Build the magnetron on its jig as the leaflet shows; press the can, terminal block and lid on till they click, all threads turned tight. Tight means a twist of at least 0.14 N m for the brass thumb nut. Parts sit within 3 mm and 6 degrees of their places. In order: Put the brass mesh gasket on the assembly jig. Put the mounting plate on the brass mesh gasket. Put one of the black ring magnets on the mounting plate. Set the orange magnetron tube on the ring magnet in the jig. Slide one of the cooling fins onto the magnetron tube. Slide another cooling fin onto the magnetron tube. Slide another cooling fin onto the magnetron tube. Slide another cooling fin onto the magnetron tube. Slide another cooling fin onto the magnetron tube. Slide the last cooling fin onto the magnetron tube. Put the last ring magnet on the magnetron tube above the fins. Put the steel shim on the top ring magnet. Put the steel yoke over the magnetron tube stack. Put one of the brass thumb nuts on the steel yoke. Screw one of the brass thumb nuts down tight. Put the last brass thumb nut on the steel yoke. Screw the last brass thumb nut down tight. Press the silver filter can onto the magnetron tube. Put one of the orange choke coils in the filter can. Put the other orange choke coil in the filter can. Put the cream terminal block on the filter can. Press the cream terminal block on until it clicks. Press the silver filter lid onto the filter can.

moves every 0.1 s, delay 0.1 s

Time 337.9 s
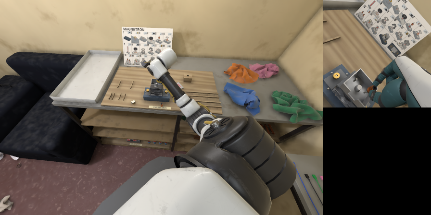C553 R501625405500600501479499598001t515535624i516557626m506545563r490542556l478542551e545613320 E459553

hold
R500499498501500501500
R500500498
R500501498
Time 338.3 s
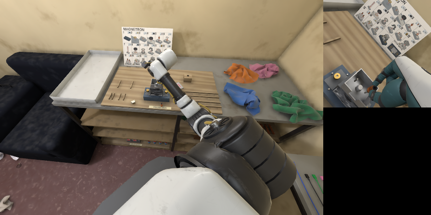C553 R501625405499600502479498598001t515535624i516557626m506545563r490542556l478542551e546614320 E459553

hold
R499500499t503511497r500501500
hold
R498499499
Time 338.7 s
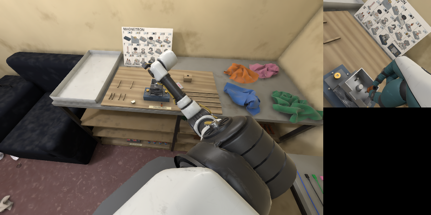C553 R501626405499600502480498598002t516534624i516557626m506545563r490543556l478542551e546614320 E459553

R499499498
hold
R501499498t500512496
R501498499
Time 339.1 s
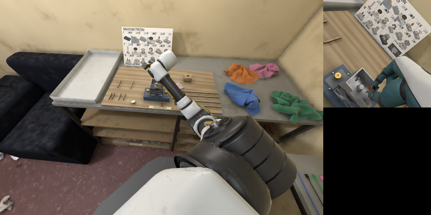C553 R501626405499600502479498598002t517534624i516557626m506545563r490543556l478542551e546614319 E459553

hold
R499499500
hold
R499499499
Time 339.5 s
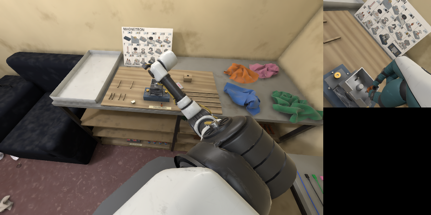C553 R501626405499600502479498598001t516535624i516557626m506545563r490543556l478542551e546614319 E459553

R499500498
R500503498
R500506498
R500507498
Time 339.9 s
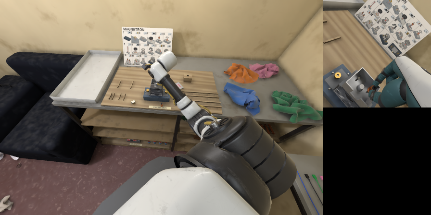C553 R501628405499600502479498598001t516535624i516557626m506545563r490543556l478542551e546614319 E459553

R499505499
hold
hold
hold
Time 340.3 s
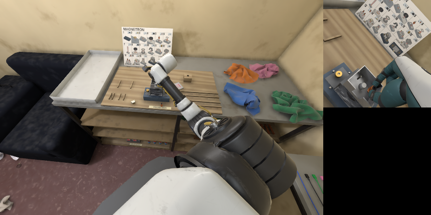C553 R501629405499600502479497598002t516534624i516557626m506545563r490543556l478542551e546615318 E459553

hold
Rt501509497i501491497
R500499498t500503499i500497499
Rt500499500i500501500
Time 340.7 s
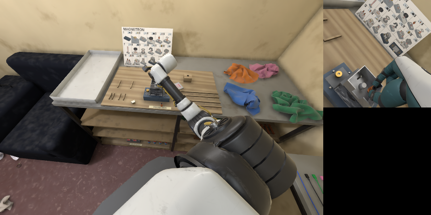C553 R501630405499600502479497598002t516534624i516557626m506545563r490543556l478542551e546615318 E459553

Rt500497500i500503500
Rt500495500i500505500
Rt500495500i499508500m500498503r500498504l501498503
Rt499495500i498509500m500498505r500499504l500499503
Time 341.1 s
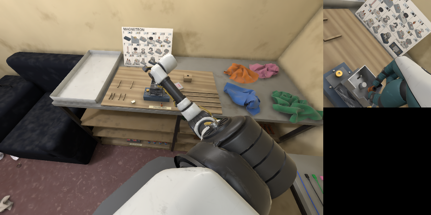C553 R501630405499600502479497598006t516530624i516558625m506544564r490542556l478542551e546615318 E459553

Ri498510500m500499507r500498507l500499504
Ri498510501l500499502
Rt498497500m500500503r500500504l501498504
R500499499t499502500i500504501m500500504r500500503l501499505
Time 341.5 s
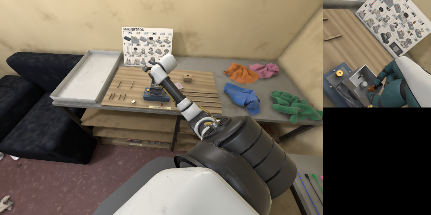C553 R501630405499600502479498598007t516530624i516561624m506543570r490541563l478540556e546615318 E459553

Rt499506499i500499500m500500502r500500501l501500502
R500498499t500511498i501494499m500501498r500500497l500501498
R499496500m500500497r500500497l501500497
R499493499i501494498m500500497r500500497l501500498
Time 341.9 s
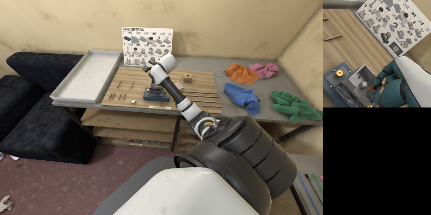C553 R501629404499600502480498598001t516535623i516559624m506543570r490541562l479540556e547615318 E459553

R499485498501501500500t500503499i500497499m500500497r500500497l501501498
R500478497501503500500t500499500i499500500m500500497l500500498
R500477494500506500500m500501498r500501498l500501498
R500481491499509500500
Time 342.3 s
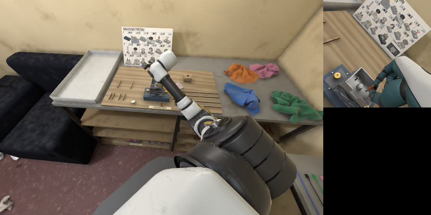C553 R501623404499600503483497599003t516534623i516560624m507544567r490541560l479540554e545614320 E459553

R500487490499509500500m500500501r500501501l500500501
R500491493500507500500t499500500i500501500m500500502r500500502
R500495496t499499500l500499502
Rm500500502r500499502l500499502
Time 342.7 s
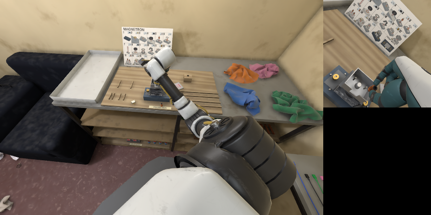C553 R501620401499600502493497600004t515534623i516561624m507544568r490541561l478540555e542614319 E459553

Rt500498501i500501501m500500502
Rt500496501i499503501m500500505r500499505l501499504
Rt500497501
Rm500499503r500500502l500500502
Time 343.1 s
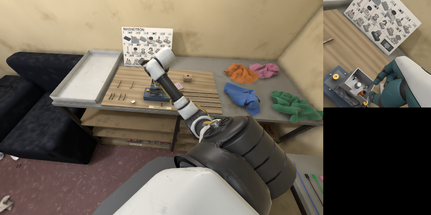C553 R501620401499600502493498600008t515531624i515564625m507544573r490540565l479539559e542614319 E459553

Rm499500502r500500501l500500501
hold
hold
hold
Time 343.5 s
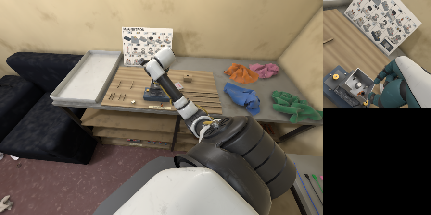C553 R501620401499600502493498600009t515530625i515564626m506543574r490540566l479539560e542614319 E459553

hold
R499499498501505499500t500502500i500497500
R499500498502510499500t501505499i501496499m500500499r500500499l500501499
R498501498502514498500t500501500i500499500m501500500r499500500l500501500
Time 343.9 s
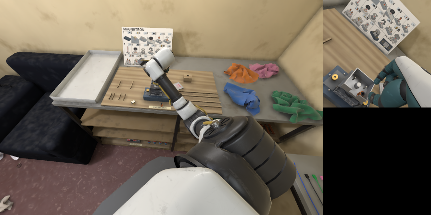C553 R501620401500600503499497600007t515531624i515562625m506544574r490540566l479539559e539616318 E459553

R497502498503517498500t500501500i500499500r499500500
R497503498503520497500r500500501l500500501
R497503498503521497500m499500500
R498502498503521497500m499500500
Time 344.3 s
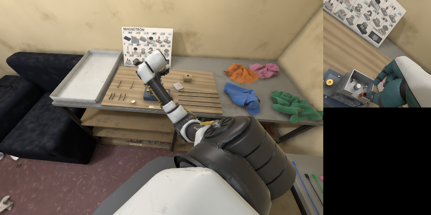C553 R501622401504600506525493597005t515532624i515562625m507543574r490540566l478539560e527618315 E459553

R497502498503520497500
R498503498502521496500
R497503498502520496500
R497503498502520496500
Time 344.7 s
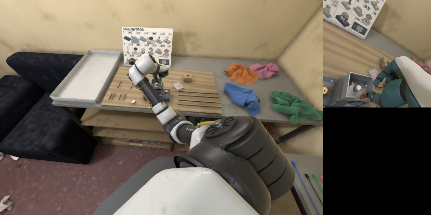C553 R500623401511599507550488586005t515532624i515561625m506543574r490540567l478539560e517617314 E459553

R497503498502520496500
R498502499502520496500
R498502498501519496500
R498501498501517497500
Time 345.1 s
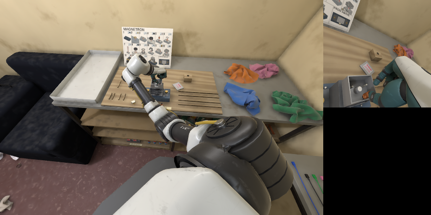C553 R499625400518598506571483569005t515532624i515561625m506543574r490540567l478539560e509613316 E459553

R498501499501514497500
R499500499500510498500
R499500499500507499500
R500499498500504499500
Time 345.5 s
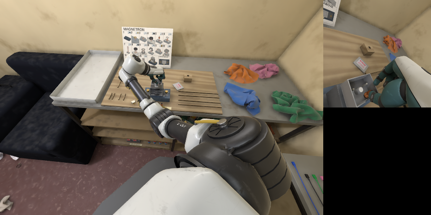C553 R499626401522598503580481557005t515532624i515561625m506543574r490540567l478539560e505609318 E459553

R500499498
hold
hold
R500499498500501501500
R500500498500502501500
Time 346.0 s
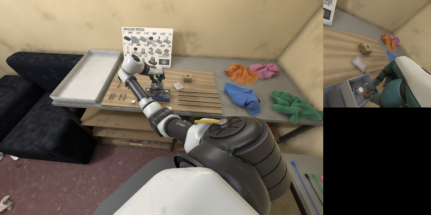C553 R499626400522597503581480556005t515532624i515561625m506543574r490540567l478539560e505609318 E459553

R500502497
R500503497501502500500
R500505497
R500506498
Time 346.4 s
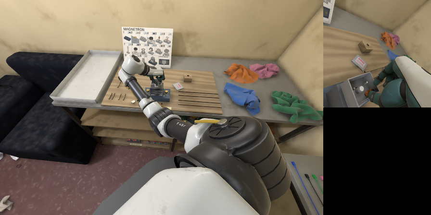C553 R499627400522598503582480553005t515532624i515561625m506543574r490540567l478539560e505609318 E459553

R500505498
R501504498
Ri500502500
hold
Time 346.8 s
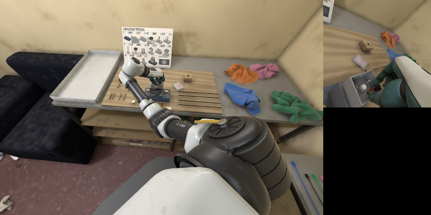C553 R499630400522598503582480553004t515533624i516559625m506543574r490540567l478539560e505610317 E459553

Rt500499500
Ri499504501
hold
Rt500505500i499499501
R500499498i500498501
R500500498
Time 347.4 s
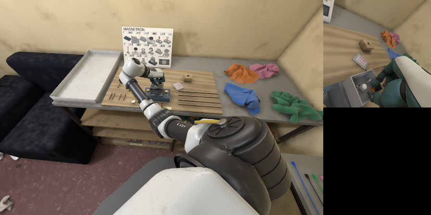C553 R499630400522598503582480553002t515534624i516559625m506543574r490540567l478539560e505610317 E459553

Rt500502499i500499499r500500499
Rt500505498i501494498m500500498r500500498l501500498
R498498499t500506498i501493498m500500497r500500497
R497498499r500500497l501500497
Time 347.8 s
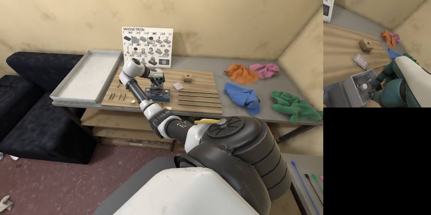C553 R499631400522598503582480553000t516536624i516558625m506544573r490540565l479539559e505610317 E459553

R497498498i501494498m500500497r500500497
R497498498t500504499i501495498m500500497r500500497l500500497
R497498498m500500497r500500497
R497498498m500500497r500500497l500500498
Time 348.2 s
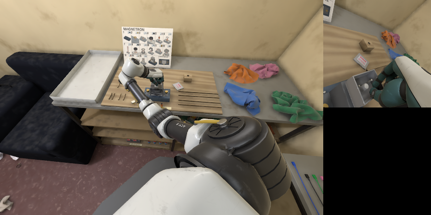C553 R498631400522598503582480553000t516540623i517554624m506544570r490540562l479539556e504609317 E459553

Rt500503499m500500497r500501497l500501498
Rm500500497l500501498
Rm500500497
Rm500501498r500501499l500501499
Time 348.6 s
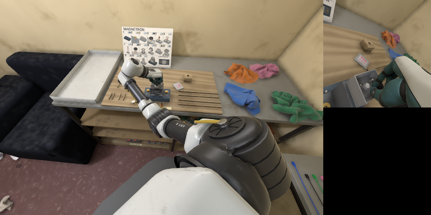C553 R498631400522598503582480553000t516541623i517554624m506544566r490541559l479540553e504609317 E459553

hold
R499497500t500499500i499500500m500500502r500501501l500500501
R499497502t499495501i499504501r500499504l501499504
R500497501501503502500t499492501i498507501m500500505l500499504
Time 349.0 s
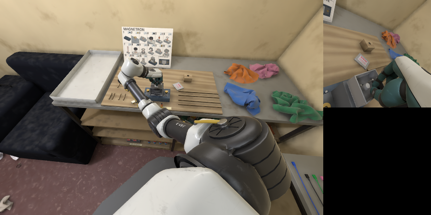C553 R497630400522598502582480553000t516540623i516555624m506544566r490541559l478541554e503609318 E459553

R500497500502505504500t499493501i499506501m500500504r500497504l500499505
R501498499504507506500t499493502r500499503l500498503
R500498498504507507500t500494502m500500502l501499503
R501498497505508507500t500494501m500500502
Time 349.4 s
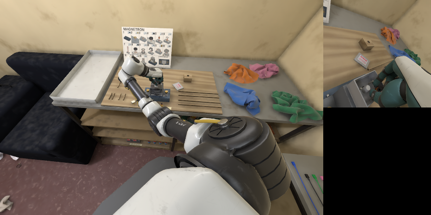C553 R498630401515599505588484545002t515535624i516560625m506544570r491539564l479539559e504608319 E459553

R500498498505508507500t500494501m500500502r500501501
R500498498505508506500m500500502r500501501
R500498498505507506500m500500502r500501501
R501498497505506505500
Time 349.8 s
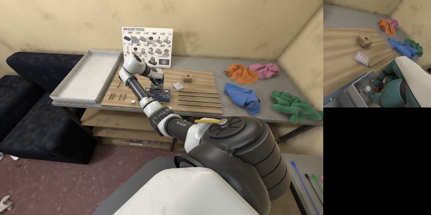C553 R497630401507599510593490535006t515532625i516560625m506544573r491540565l479539560e505609319 E459553

R502498497505506504500
R502498497505506504500m500499501
R502498498505506504500t499499500
R502498498504505504500t499500500
